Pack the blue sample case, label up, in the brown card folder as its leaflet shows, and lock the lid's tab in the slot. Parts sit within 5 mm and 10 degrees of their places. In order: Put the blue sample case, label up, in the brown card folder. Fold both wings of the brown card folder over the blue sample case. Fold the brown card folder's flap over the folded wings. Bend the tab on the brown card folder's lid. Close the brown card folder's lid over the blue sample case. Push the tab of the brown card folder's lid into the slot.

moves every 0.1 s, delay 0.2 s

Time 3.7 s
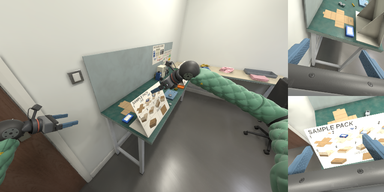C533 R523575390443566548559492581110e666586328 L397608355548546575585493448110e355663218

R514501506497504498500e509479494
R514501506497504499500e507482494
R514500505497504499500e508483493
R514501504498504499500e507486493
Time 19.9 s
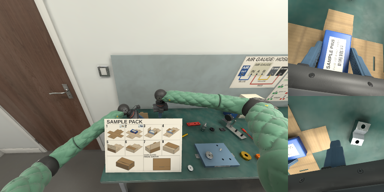C533 R536650398507600501599493509000e647583346 L504661394571570506509500400065e376647303

L499497499
L496490499
L493481498
L489476498
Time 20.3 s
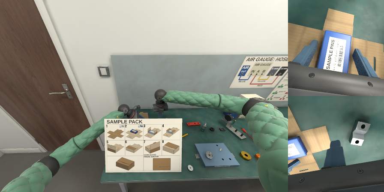C533 R536650398507600501599493509000e647583346 L504661394571571506509500400078e376647303

L486476498499497500460
L484483500497487503460
L482491501495476506460e492498495
L479496501493471508460e494500494
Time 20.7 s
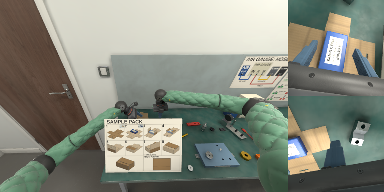C533 R536650398507600501599493509000e647583346 L499652393570571508513499401073e373644304

L477499500493470508460
L477500501493471508500
R499499499 L477501500493471508500
L476500500493471508500
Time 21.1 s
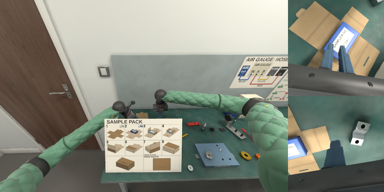C533 R536650398507600501599493509000e647583346 L490652394554580527553493415002e368643301

L475501499493471508500
L475501498493470508500
R499499499 L476502498493470508500
R499506499 L477503497493471508500
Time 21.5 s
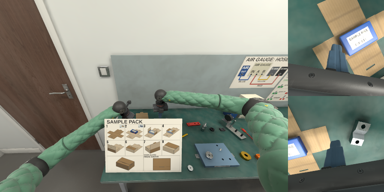C533 R536650398507600501599493509000e647583346 L480653394530588536585494447000e368643301

R500514499 L478505497493472508500
R500519498499500500500 L479510497494475507500e504493511
R499520499 L481514497495480506500e492481512
R498518499 L483515497496485505500e488478511
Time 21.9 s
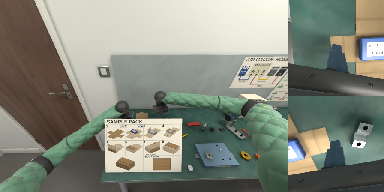C533 R536654398507600501599493509000e646584346 L470655394504594534599500488000e372644303

R499514498 L488513497498490503500e492483508
R499507498 L493507498499494501500e496491505
R499501499
hold
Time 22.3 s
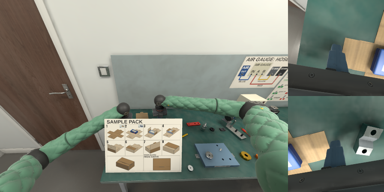C533 R536662398507600500599493509000e646588345 L464662393491595530599506508000e367636307

hold
R498502499 L502503500499501500500
R497506498501501500500 L503507500499501501500
R497508498 L502508500
R499506499 L501505500
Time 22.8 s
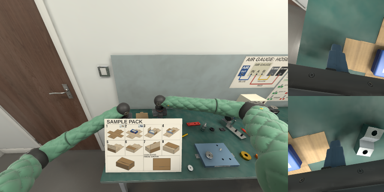C533 R536663398507600500599493509000e645588346 L464662393492595529599506508000e367635307

L500502499
hold
L499501499
hold
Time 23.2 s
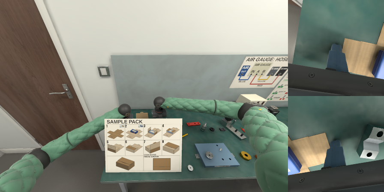C533 R535665398507600501599493508000e645590346 L465665393491595528599507508000e368636308

hold
R498500499 L501501499
R496500498 L503500499
R494500498 L506500499
R493499498 L505500499
L503500499
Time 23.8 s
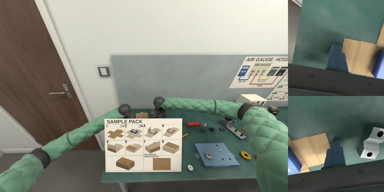C533 R535665398507600501599493508000e644590346 L465665394491595528599507508000e368636308

L502499500
R495498495500502501500 L500499502502502499500
R493498492500504501500 L498499505504505499500
R491499490500507501500 L496499507506508499500
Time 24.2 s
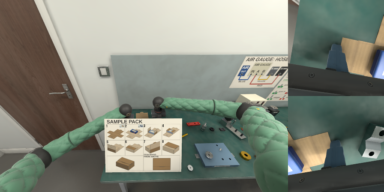C533 R534665398508600501599492508000e643590347 L466665393490595528599508508000e369636309

R489499488500509501500 L495499509507510499500
R488498486500510501500 L495498511508511499500
R486498485500511501500 L495498512509512499500
R485499484500512501500 L495498512510513498500
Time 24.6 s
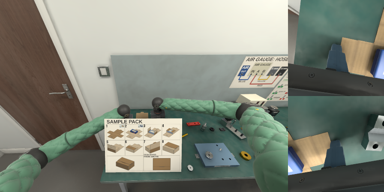C533 R532665395508600500600492498000e643591347 L464665396493593536600508498000e365634307

R484498483500513501500 L495498513511514497500
R483498483500513501500 L496498513511515497500
R482499483500513501500 L497498513511515496500
R481498484500514501500e487507507 L497498513511515495500
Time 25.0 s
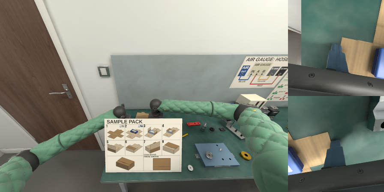C533 R528665389508600499598492480000e641593347 L461664402502588548598508481000e359632302

R481498484500513501500 L498498512510514495500
R481498485501512501500 L499499512510514495500
R482498486501512501500 L500498509509513495500
R483499489500511502500 L500498508508512495500
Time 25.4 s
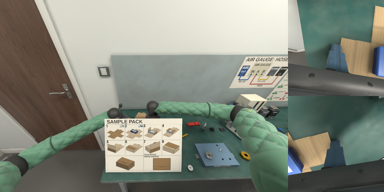C533 R522665382508600497592491461000e638596349 L459664409517579559592508462000e352630297

R485499491500509502500 L502498507507511495500
R487498492500508501500 L502498505506509496500
R488498493500506501500 L502498503504507497500
R492496496501504501500 L502496500502505498500
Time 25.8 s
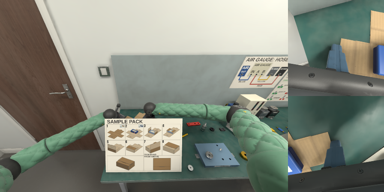C533 R516665377507600496585492447000e634599351 L459664413532570563585508448000e349629293

R495494499 L503494498501502498500
R497490500 L504491497
R497487501 L505488496e501495506
R496484503 L506486495
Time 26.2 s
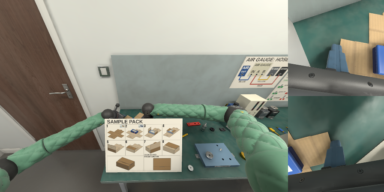C533 R514665375507600496581492442000e633600351 L459663415538567564582508443000e347628291

R495484503 L506486495
R493485504 L507486494
R493486504 L507485494
R493487505 L507486494
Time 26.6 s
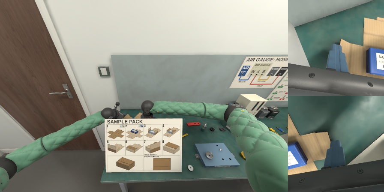C533 R512659376507600496581492442000e632598353 L460658414538567564582508443000e347626293

R494488504 L506488495
R499488500502500503500 L501489498498500497500
R504490496505500507530e515496492 L495490502496500495500
R502495498509500513500 L490497506499500499500
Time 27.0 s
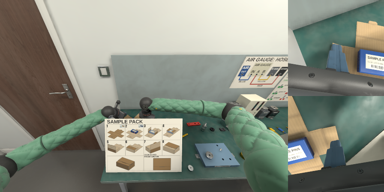C533 R510655378506600496581493442000e630596355 L463653412539567564582507443000e347625294

R497499501511500516540 L488505508503500504500
R494504504508500511530 L490509507
R493506505 L493509505
R494504503 L496506502
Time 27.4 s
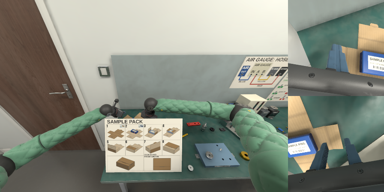C533 R509652378490599507581513442044e638596349 L459652414539567563582506443000e345623293

hold
hold
hold
hold
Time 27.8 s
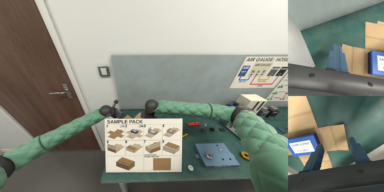C533 R507654379486599510580517443055e639598348 L457655416539567563582507443000e346624292

R500499499
hold
L501499499
L501499499
hold
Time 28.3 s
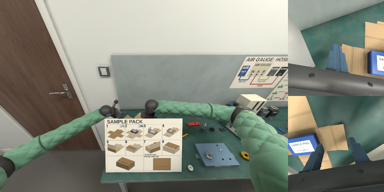C533 R507654379486598510580517443055e638598348 L457655416539567563582507443000e345624293

hold
R505511508500499500500 L499508497
R508522515 L498517494501500501500
R505522512 L499519495e502507497
R500515506 L502514497
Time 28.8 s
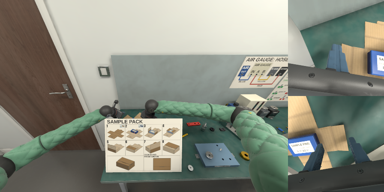C533 R508656381486599510581517443055e639599348 L457656415539567563582507443000e346625292

R496507502 L504507496
R495501502 L505501495
R496495501 L503495496
R496491501 L503492497
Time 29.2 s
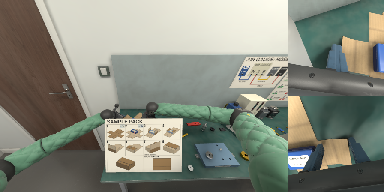C533 R509664385486599510581517443055e638602347 L458663414538567564582508443000e346627290

R495488502 L504488497
R494485503 L506484496
R492481505e491492509 L508481494
R490480506 L509481492499500499500
